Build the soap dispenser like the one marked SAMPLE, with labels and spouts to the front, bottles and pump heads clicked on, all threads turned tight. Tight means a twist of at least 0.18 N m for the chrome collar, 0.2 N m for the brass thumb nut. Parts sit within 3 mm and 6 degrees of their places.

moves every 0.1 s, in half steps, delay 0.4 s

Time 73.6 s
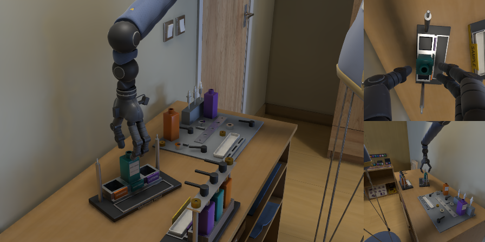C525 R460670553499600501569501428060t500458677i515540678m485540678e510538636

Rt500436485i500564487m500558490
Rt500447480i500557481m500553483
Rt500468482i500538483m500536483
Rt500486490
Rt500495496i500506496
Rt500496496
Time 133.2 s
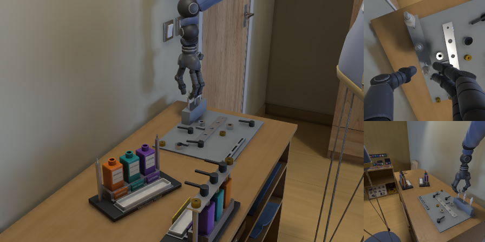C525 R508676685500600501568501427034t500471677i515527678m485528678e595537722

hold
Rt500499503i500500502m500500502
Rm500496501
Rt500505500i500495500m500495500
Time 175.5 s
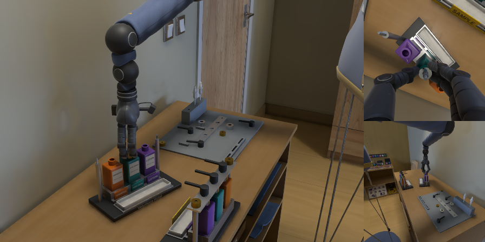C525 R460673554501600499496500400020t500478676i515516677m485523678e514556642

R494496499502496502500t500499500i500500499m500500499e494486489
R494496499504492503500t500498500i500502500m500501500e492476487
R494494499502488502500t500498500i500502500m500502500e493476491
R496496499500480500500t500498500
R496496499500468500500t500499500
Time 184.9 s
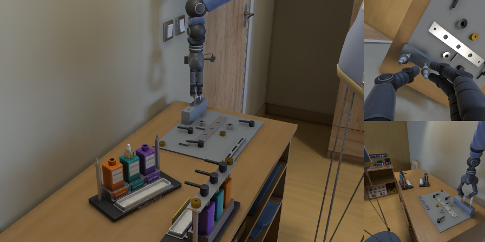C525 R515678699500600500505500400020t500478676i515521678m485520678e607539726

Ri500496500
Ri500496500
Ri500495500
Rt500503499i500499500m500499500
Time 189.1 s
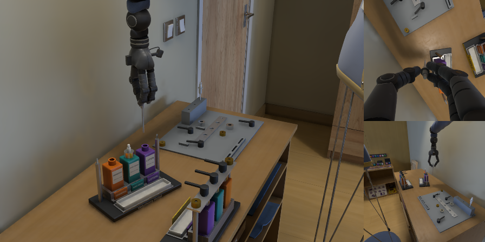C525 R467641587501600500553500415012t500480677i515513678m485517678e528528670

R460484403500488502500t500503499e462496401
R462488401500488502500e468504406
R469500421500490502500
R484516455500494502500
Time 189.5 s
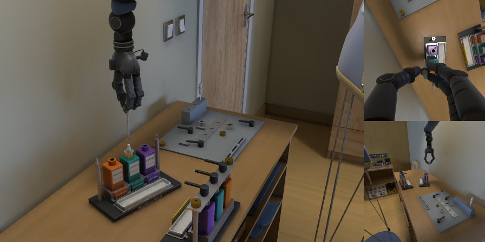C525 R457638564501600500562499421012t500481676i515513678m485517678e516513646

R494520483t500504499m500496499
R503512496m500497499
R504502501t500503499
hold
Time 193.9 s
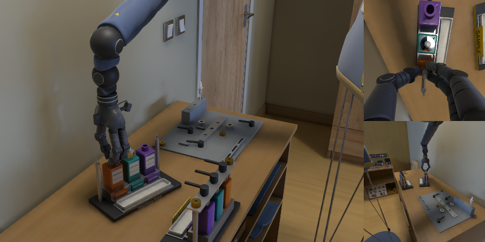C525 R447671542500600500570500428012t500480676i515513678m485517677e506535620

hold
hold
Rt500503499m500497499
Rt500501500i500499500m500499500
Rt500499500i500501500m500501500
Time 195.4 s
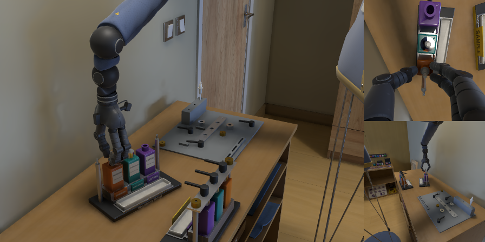C525 R447671543500600500570500428031t500472677i515524678m485526678e506535620

R502478498
R504458499
R516442513500498500500
R531436533500492498500
R548454556500488498500
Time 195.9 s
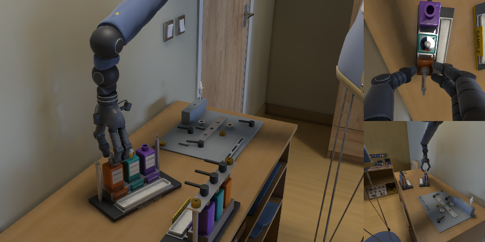C525 R447670543500600500570500428035t500471677i515528678m485528678e506535620

R562480572502486500500e525474575
R569496581500486500500
R569498579500486498500
R571500579500486498500
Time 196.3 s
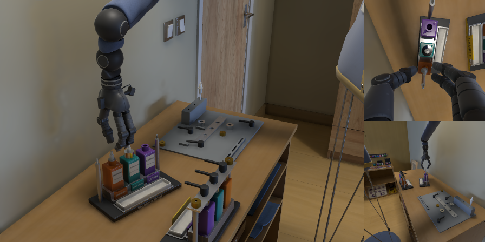C525 R452658548500600500572500431035t500471677i515528678m485528678e508527627

R569498579500486498500
R569496579500486498500e543488577
R569496579500486498500
R569498579500486498500
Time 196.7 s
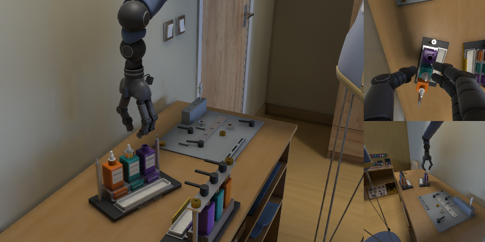C525 R467658565500600500580500439035t500471677i515528678m485528678e515523646

R569498579502486500500
R571498581502486500500
R569498579500486498500e570524587
R567498579500486498500e577532590
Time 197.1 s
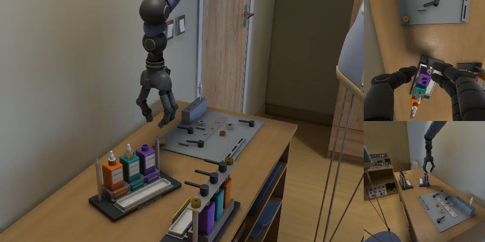C525 R481658584500600500586500448035t500471677i515528678m485528678e525520665

R567498579500486498500e577520580
R569498579502486498500e578510572
R569498577502486500500e584506571
R569498579500486500500
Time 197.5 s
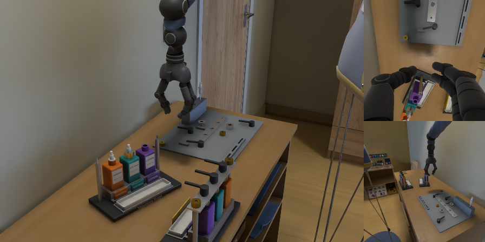C525 R497658602500600500591500458035t500471677i515528678m485528678e540522684

R567494579500486500500
R571500579502486498500
R569502581502486498500
R567508579500486500500e615536556
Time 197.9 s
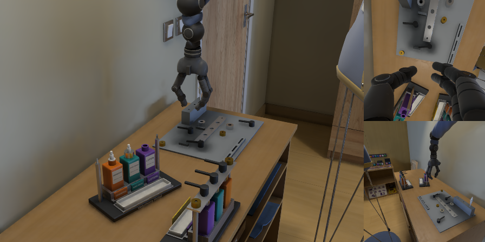C525 R511658620499600500595501469035t500471677i515528678m485528678e558525701

R565512577500486500500e620542552
R567520577502486500500
R566532575502486500500
R560546570500486500500
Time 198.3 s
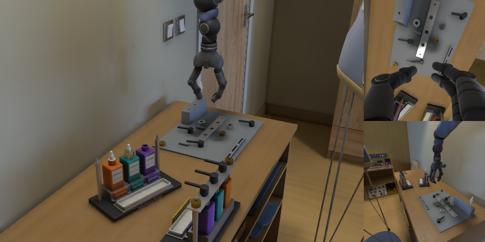C525 R526659639500600500598500479035t500471677i515528678m485528678e581528716

R555558563500486500500
R547570553502486500500
R538582544502486500500
R526590530500486500500
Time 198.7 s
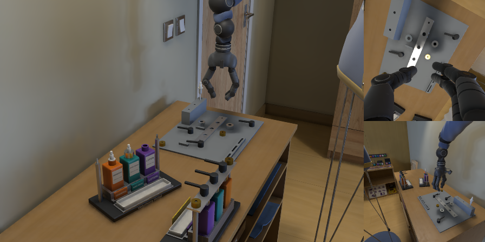C525 R541665656499600500600501490035t500471677i515528678m485528678e607536726

R517592519500486500500
R509574507502490502500
R506550501500494502500
R504526499
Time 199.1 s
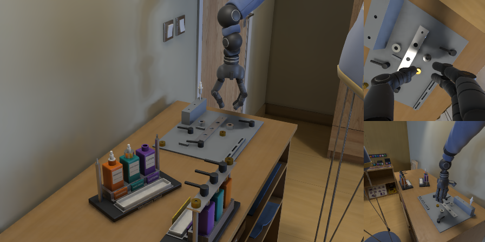C525 R550683668500600501600500501035t500471677i515528678m485528678e619540728

R502508498
hold
hold
hold
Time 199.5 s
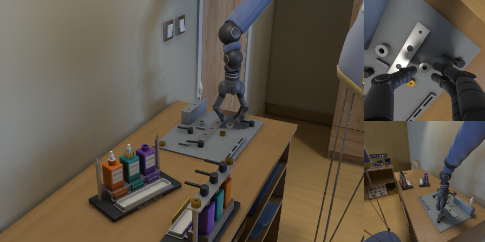C525 R552698670500600500600500508035t500471677i515528678m485528678e613543727

hold
R500508498e500508500
R501520496e494518497
R503524496e490516497
R501518496502498502500e492512497
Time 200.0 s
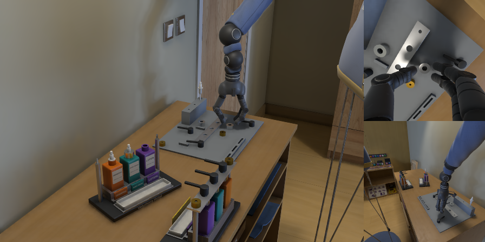C525 R552699670500600500600500508035t500471677i515528678m485528678e613543727

R500508498
R502500498500500500500
hold
hold
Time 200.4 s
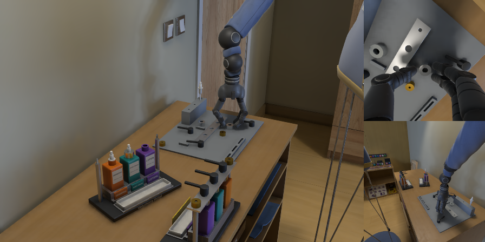C525 R551703669500600500600500508035t500471677i515528678m485528678e611546727

Rt500505500i500496500m500496500
R502498498t500506500i500495500
Rt500506500i500495500m500496500
Rt500506500i500495500m500495500
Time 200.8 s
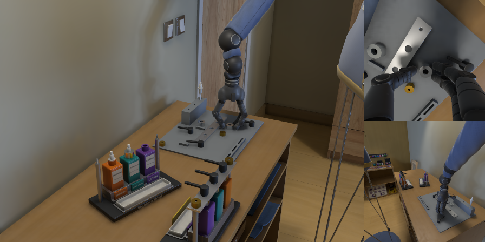C525 R551704669499600501600500509035t500471677i515528678m485528678e611547726

R500498498t500503500i500495500
Rt500502499i500499500m500499500
Rt500506498i500497499m500497499
Rt500511496i500494498m500494498
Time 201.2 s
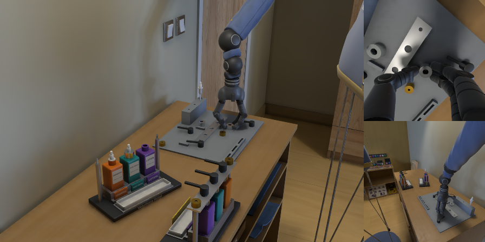C525 R551704670499600501600500509025t500476677i515524678m485524678e611547726

Rt500513495i500491497m500491497
hold
Ri500490497m500490497
hold
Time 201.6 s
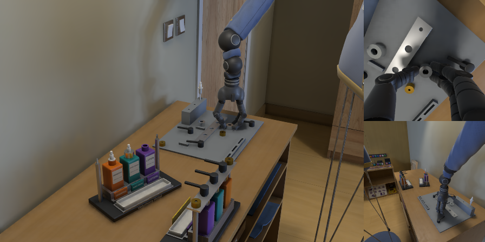C525 R551704669499600501600500509023t500478677i515522678m485523678e611547726

hold
R501474496
R499448496
R497424491502498500500
R492406485
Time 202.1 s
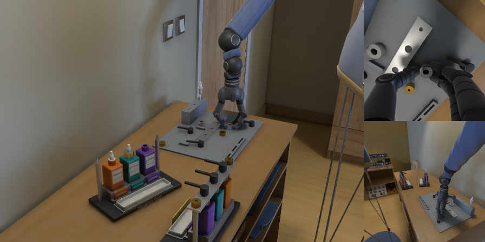C525 R551704669499600501600500509021t500479676i515522678m485523678e611547726

R482400473
R475404464500498498500
R463414452
R454422441
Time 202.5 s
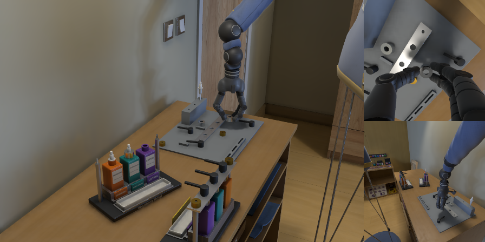C525 R550692668499600501600501510021t500479676i515522678m485523678e616544728

R447436433500498498500e424490483
R442448427e407486474
R437458420
R437468418500498498500
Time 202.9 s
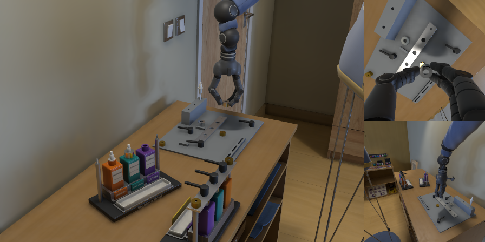C525 R543672660499600501599501510021t500479676i515522678m485523678e615542728

R437476418
R437484418
R436490418500498500500
R436492418e403496443
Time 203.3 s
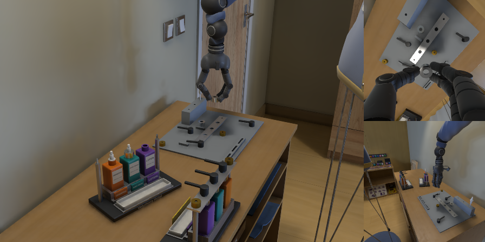C525 R530662644500600501599500511021t500479676i515522678m485523678e596539722

R437494418e408492440
R436494418e416500439
R437496418500498502500e419504435
R437496418
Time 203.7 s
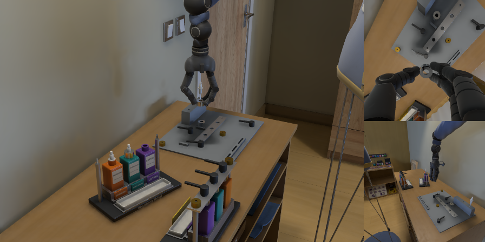C525 R515659626501600501599499513021t500479676i515522678m485523678e572538711

R436494418500498500500
R436494418
R437496418
R437496418500498502500
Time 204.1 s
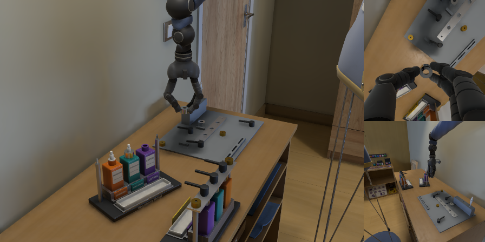C525 R500659608501600501599499514021t500479676i515522678m485523678e551537696

R436494418
R436494418
R436496416
R436496416500498502500
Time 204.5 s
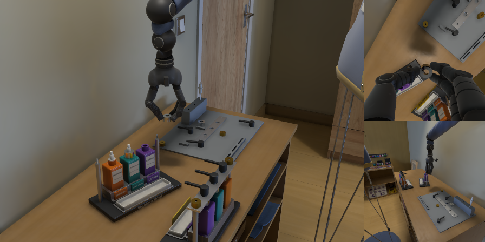C525 R486658589501600501599498514021t500479676i515522678m485523678e535538679

R436494418
R436494418500498502500
R436496418
R436496418t500510497m500489497
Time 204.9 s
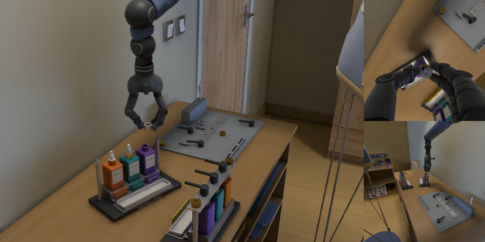C525 R471658571502600501599498515021t500479676i515522678m485523678e522539661

R441504422500498502500
R448514431
R469528461
R492534487
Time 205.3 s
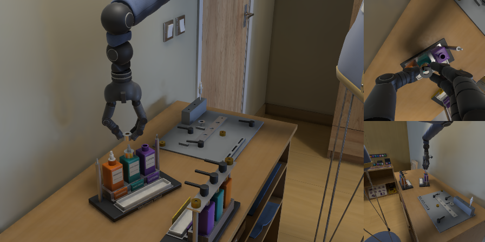C525 R456658553502600501599498516021t500479676i515522678m485523678e512540641

R504522501500500502500
R504506503
hold
Re491428468
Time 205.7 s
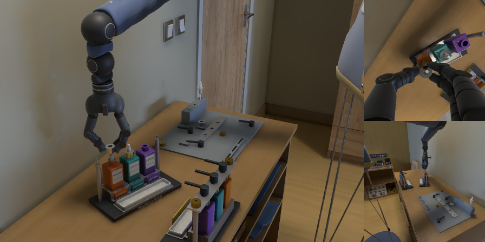C525 R446663542502600501598498517021t500478677i515521678m485522678e507543623

Re491428468
Re489426468
hold
hold
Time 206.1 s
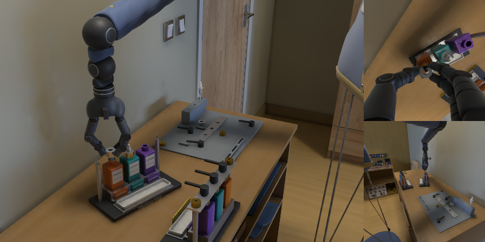C525 R446665542501600501598499517021t500478677i515521678m485522678e507545623

hold
hold
hold
R504498499
Re498494490
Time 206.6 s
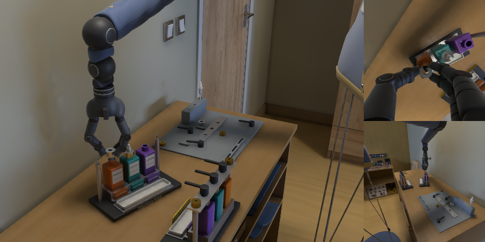C525 R446665542501600501598499517021t500478677i515521678m485522678e507546623

R504502499e494490487
R504504499e496482487
R504504499500500500500e494490487
R502506498e494492485
R504510499e496494487
R500502498e496488487
